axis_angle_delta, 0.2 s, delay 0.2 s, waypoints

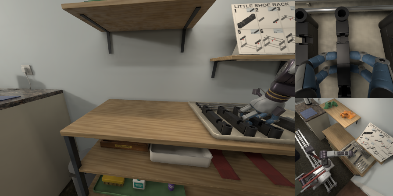R 800 -241 17, 37 0 -93, -1 -100 0, 24, tips 18 -21 130, 18 19 131, -18 20 131, -18 -20 131. Base. Head 7 18. Camera 327 201 271, 94 11 -31, 12 -99 0

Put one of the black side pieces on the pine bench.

position: 0.1 0.0 0.0; rotation: -0.18 0.98 -0.04 0.3; gripper: 0.6; thumb: 0.0 0.7 -0.4; index: 0.0 -1.3 -0.7; middle: 0.0 -1.3 -0.7; ring: 0.0 1.3 -0.7
base: 0.0 0.0 0.0
head: -0.2 0.0
